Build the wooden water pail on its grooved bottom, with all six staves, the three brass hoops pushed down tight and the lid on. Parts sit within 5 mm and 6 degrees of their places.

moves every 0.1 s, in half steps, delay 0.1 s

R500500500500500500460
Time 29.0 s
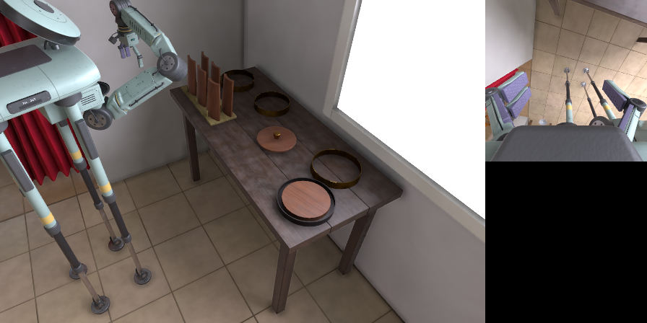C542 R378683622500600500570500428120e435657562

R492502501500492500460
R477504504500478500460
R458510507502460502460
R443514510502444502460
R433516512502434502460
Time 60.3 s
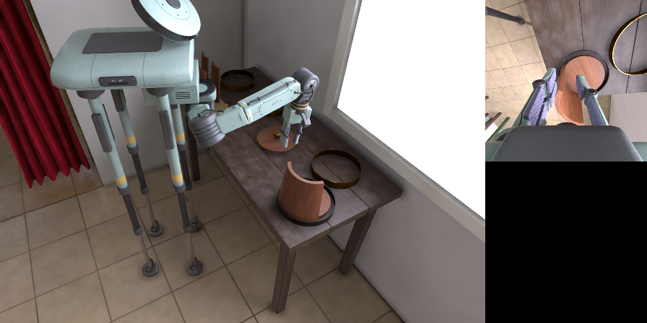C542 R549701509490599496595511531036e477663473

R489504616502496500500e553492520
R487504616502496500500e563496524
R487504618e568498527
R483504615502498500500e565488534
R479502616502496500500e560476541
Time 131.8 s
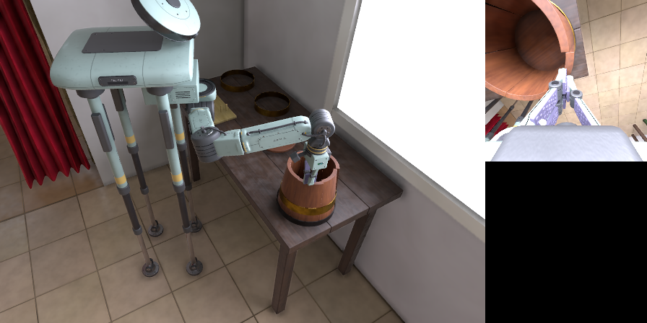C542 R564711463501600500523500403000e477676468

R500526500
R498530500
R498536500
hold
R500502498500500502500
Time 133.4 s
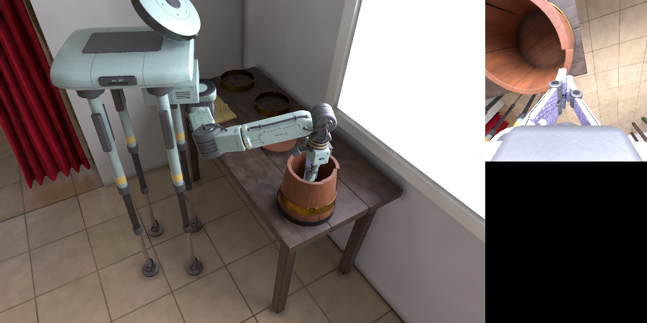C542 R564705463500600500523500403000e478672470

hold
R500500500
hold
R499500504500502500500
R499502518500514498500
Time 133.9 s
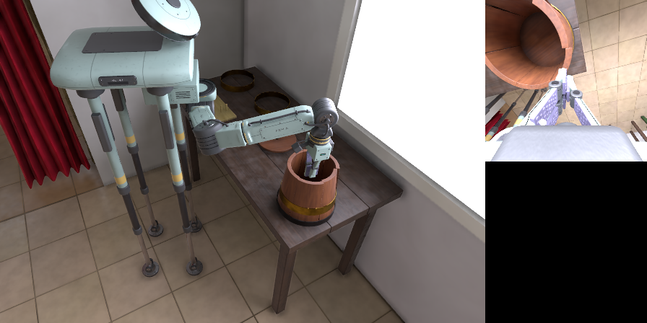C542 R564702463499600500523500403000e479670471

R497504538501530496500
R495504560501550494500
R492504578499562492500e471484501
R493506586499570492500e471474505
R492506588499572492500e476470508
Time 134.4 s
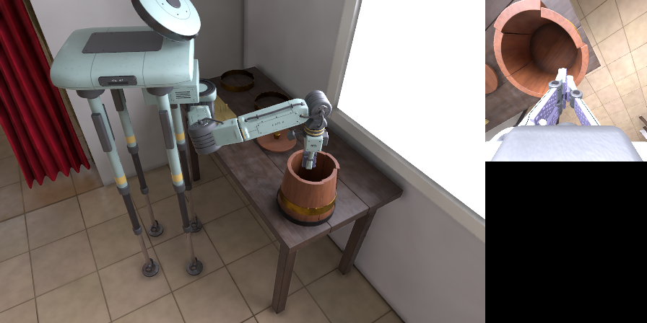C542 R563702477504600499487499401000e475669470

R494506588497572491500e491488504
R492506588496572491500e503494505
R494506588495572493500e518504501
R493506586495572493500e530500503
R494506588495572493500e544502506
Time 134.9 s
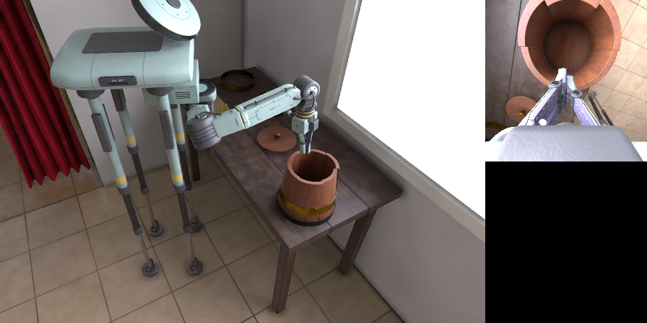C542 R561704499508599490431499428000e473665472

R493512586495570495500e544486516
R493536572494560497500e542490516
R494566556496546499500e537508507
R496594532498528500500
R498608510
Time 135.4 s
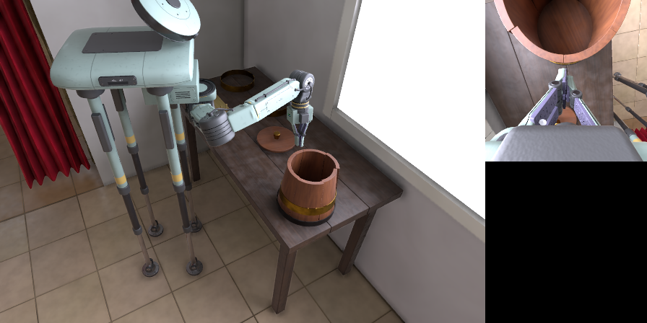C542 R559714517505598482404499471000e484664474

R500612500
R500602500e505544485
R500580498e504532491
R499556496
R498528498
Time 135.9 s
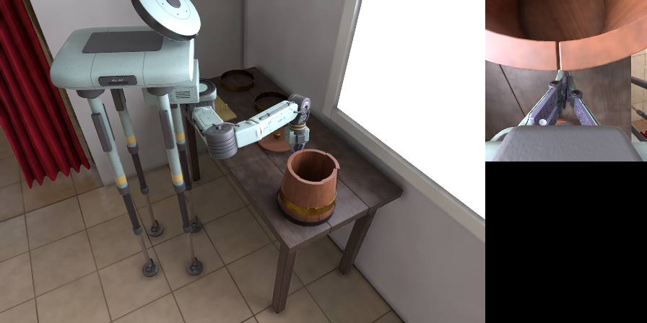C542 R559738517504598482404499473000e487674471

hold
hold
R502500500
R502506500
R500510500
R500512500
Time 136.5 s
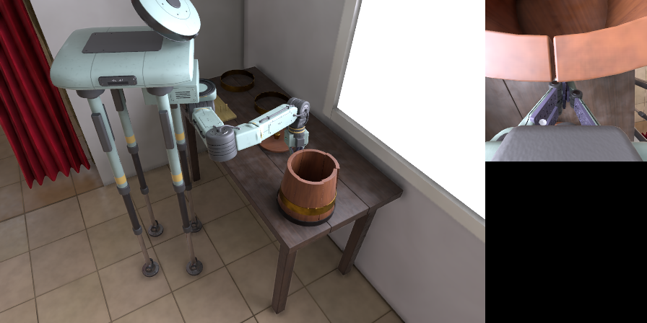C542 R559741517504598482404499473000e487677471

R500512500
R500512502500500498500
R500512502
R500512500
R502512500
